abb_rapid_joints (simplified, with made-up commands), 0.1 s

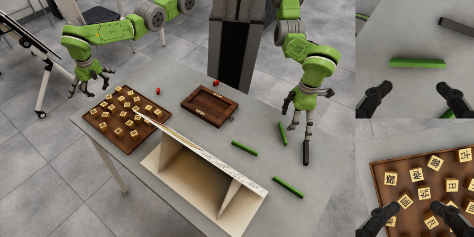R joints 29 20 57 29 116 138 -51, 517 -497 142, -12 -15 -98, -83 55 2, 126, tips 18 -99 132, 18 101 131, -18 27 148, -18 -27 148. L joints 11 -16 67 63 118 150 -58, 476 271 95, 0 0 -100, 97 24 0, 126, tips 18 95 134, 18 -104 128, -18 -36 151, -18 36 151. Torso joints 752. Base. Camera 1099 54 782, -60 -22 -77, -26 96 -6
T_ROB_R: MoveAbsJ [29.2,20.3,56.8,29.2,115.9,137.7,-51.5], v10, fine, tool0;
T_ROB_R: g_MoveTo 126.1;
T_ROB_R: Set_thumb [18.4,-99.0,131.9];
T_ROB_R: Set_index [18.4,100.6,131.0];
T_ROB_R: Set_middle [-18.4,26.9,148.2];
T_ROB_R: Set_ring [-18.4,-26.9,148.2];
T_ROB_L: MoveAbsJ [10.6,-16.1,66.7,63.0,118.5,149.8,-58.1], v10, fine, tool0;
T_ROB_L: g_MoveTo 126.1;
T_ROB_L: Set_thumb [18.4,94.6,134.0];
T_ROB_L: Set_index [18.4,-103.5,128.2];
T_ROB_L: Set_middle [-18.4,-36.3,151.4];
T_ROB_L: Set_ring [-18.4,36.3,151.4];
Set_torso [752.5];
Set_base [0.0,0.0,0.0];

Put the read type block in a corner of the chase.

T_ROB_R: MoveAbsJ [34.3,29.6,37.6,33.3,132.4,125.0,-40.1], v800, fine, tool0;
T_ROB_R: Set_thumb [18.4,-101.4,130.5];
T_ROB_R: Set_index [18.4,103.8,127.8];
T_ROB_R: Set_middle [-18.4,24.9,147.2];
T_ROB_R: Set_ring [-18.4,-24.9,147.2];
T_ROB_L: MoveAbsJ [10.7,-16.3,66.8,63.1,118.4,149.8,-58.3], v10, fine, tool0;
T_ROB_L: Set_thumb [18.4,94.7,134.0];
T_ROB_L: Set_index [18.4,-103.2,128.3];
T_ROB_L: Set_middle [-18.4,-33.4,150.6];
T_ROB_L: Set_ring [-18.4,33.4,150.6];
Set_base [0.1,0.0,0.0];
